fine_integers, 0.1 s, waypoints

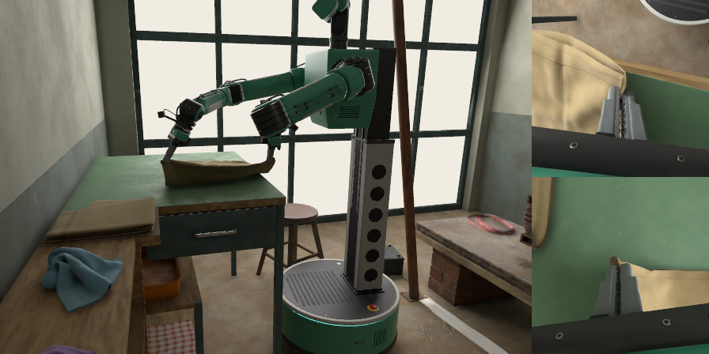R 748 98 924, 48 10 -87, 23 -97 1, 3. L 333 -2 896, 6 -34 -94, -3 94 -34, 3. Base. Camera 633 1587 1225, -17 -95 -25, -98 17 1
74840,9826,92373,-29746,-3560,-7831,257,33343,-219,89571,-565,30355,-5379,331,0,0,0

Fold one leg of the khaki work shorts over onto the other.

75019,7499,94756,-29531,-3912,-7972,491,33511,-1810,91224,-592,30433,-5294,0,28,-7,0
